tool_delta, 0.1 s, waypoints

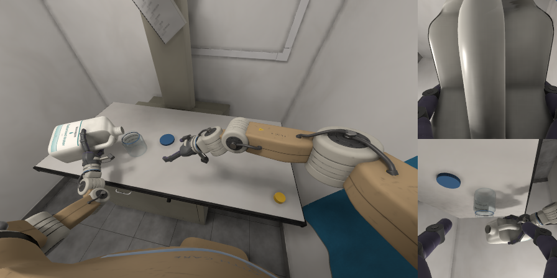R -140 443 362, -69 62 38, -49 0 -87, 92, tips 0 -55 146, 0 54 147. L -556 489 459, -36 -24 90, -5 97 24, 111, tips 0 69 144, 0 -58 148. Camera 1473, 0 73 68, 100 0 0

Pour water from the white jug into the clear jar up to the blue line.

R501501499500500500499t500500500i500500500 L502492501501500508486t500456502i500560488
